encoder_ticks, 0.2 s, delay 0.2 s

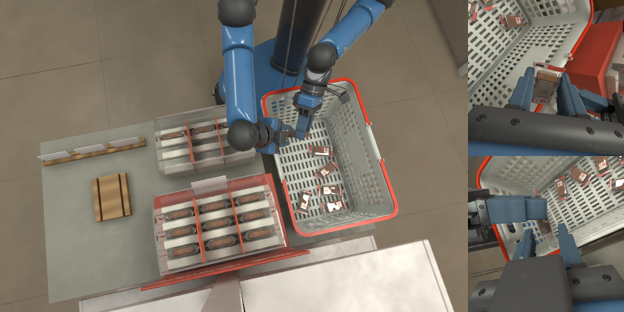R joints -31 46 42 38 -103 -70, 481 180 306, -52 38 -77, 85 35 -40, 36. L joints -12 -23 127 -24 -62 -81, 445 222 293, 71 22 -67, 70 -20 68, 35. Torso joints 666. Base. Camera 828 198 1210, -23 -13 -96, -48 88 0
1695,2571,2527,2475,878,1249,36,1914,1788,3490,1771,1344,1126,35,666,0,0,2048

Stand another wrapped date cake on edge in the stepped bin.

1683,2566,2500,2479,911,1238,36,1914,1789,3489,1771,1344,1126,34,666,0,0,2048
